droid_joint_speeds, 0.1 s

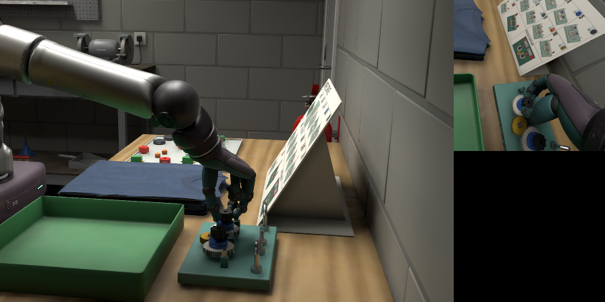R joints 55 54 52 69 -7 56 -65, 629 -173 73, 0 0 -100, 71 71 0, 19, tips 15 31 124, 24 65 125, 6 65 125, -10 40 66, -21 39 59. Torso joints 565. Base. Camera 735 -1097 412, -11 97 -24, 99 12 2

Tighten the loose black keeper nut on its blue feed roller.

[0.01, -0.10, -0.06, 0.13, 0.03, -0.20, 0.22, 0.98, 0.005, 0.035, -0.014, -0.001, -0.023, -0.007, 0.000, -0.020, -0.009, 0.000, 0.000, 0.000, 0.000, 0.000, 0.000, 0.000, 0.000, 0.000, 0.00]
